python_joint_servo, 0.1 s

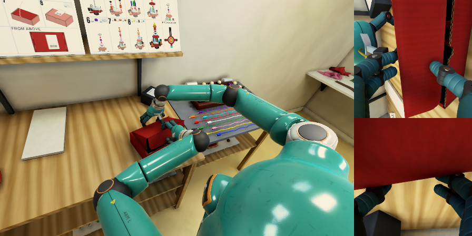R joints 88 44 -70 74 69 -73 -27, 636 -152 67, 27 -1 -96, 19 98 4, 60, tips 0 -39 145, 12 38 146, -12 38 147. L joints 78 14 -67 108 10 -99 78, 481 -116 141, 77 -16 -62, -60 16 -78, 46, tips 0 33 145, 12 -30 146, -12 -30 146. Torso joints 445. Base. Camera 137 271 701, 46 -59 -66, -69 -71 15
right.servo_j([1.528, 0.764, -1.229, 1.297, 1.199, -1.279, -0.474])
right.gripper.move(0.060)
right.move_thumb(0.000, -0.039, 0.145)
right.move_index(0.012, 0.038, 0.146)
right.move_middle(-0.012, 0.038, 0.147)
left.servo_j([1.360, 0.249, -1.178, 1.887, 0.182, -1.725, 1.368])
left.gripper.move(0.046)
left.move_thumb(0.000, 0.033, 0.145)
left.move_index(0.012, -0.030, 0.146)
left.move_middle(-0.012, -0.030, 0.146)
torso.move(0.445)
base.move(0.000, 0.000, 0.000)

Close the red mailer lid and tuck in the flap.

right.servo_j([1.528, 0.765, -1.229, 1.299, 1.199, -1.279, -0.471])
right.gripper.move(0.061)
right.move_index(0.012, 0.037, 0.146)
right.move_middle(-0.012, 0.038, 0.146)
left.servo_j([1.360, 0.250, -1.165, 1.877, 0.198, -1.718, 1.363])
left.gripper.move(0.047)
left.move_thumb(0.000, 0.033, 0.146)
